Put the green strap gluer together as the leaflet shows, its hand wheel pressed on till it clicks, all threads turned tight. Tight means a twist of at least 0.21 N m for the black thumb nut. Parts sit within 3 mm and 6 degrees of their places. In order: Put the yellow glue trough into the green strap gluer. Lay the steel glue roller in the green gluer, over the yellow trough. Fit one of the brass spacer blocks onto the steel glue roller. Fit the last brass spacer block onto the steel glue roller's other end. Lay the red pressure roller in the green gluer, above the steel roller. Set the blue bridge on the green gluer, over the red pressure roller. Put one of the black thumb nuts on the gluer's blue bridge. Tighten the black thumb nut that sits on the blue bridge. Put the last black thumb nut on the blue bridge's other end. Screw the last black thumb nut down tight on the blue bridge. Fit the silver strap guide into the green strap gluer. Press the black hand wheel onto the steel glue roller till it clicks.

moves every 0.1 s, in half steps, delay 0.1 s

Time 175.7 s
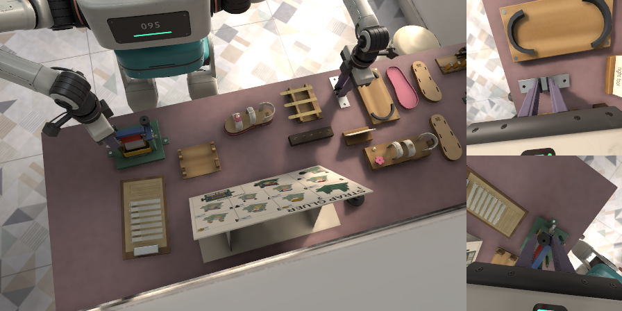C570 R423721340500600500441500580034e353639365 L600751402500600500525500403022e577685473

R500498500 L500498500
R500490500 L500488500500500500493
R500480500 L500472500
R500466500 L500448500500500500504
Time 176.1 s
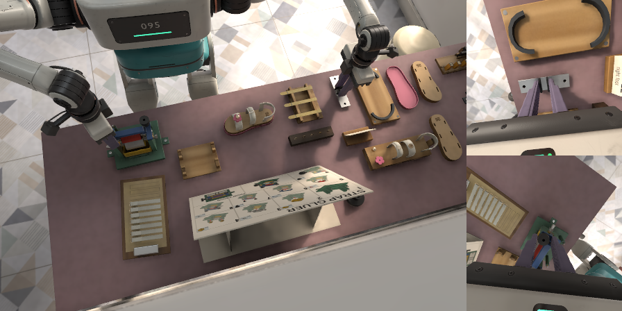C570 R423720340500600500441500581034e353639365 L600749402500600500525500403022e577685473

R500454500e504482514 L500426500
R500460500 L500416500
R500474500 L500420500
R500490500 L498440499
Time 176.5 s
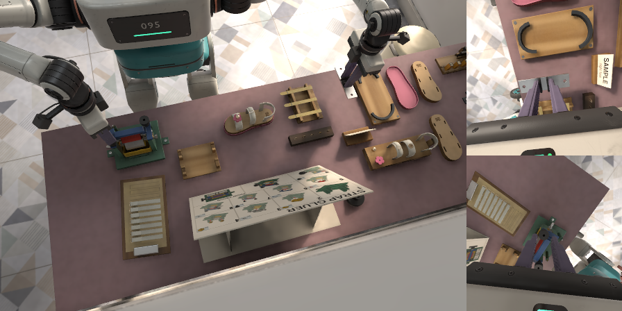C570 R423711340501600500441500581034e353636368 L600730402500600500525500403022e578684471

L500464500
L500484500
R500500500 L500496500
hold
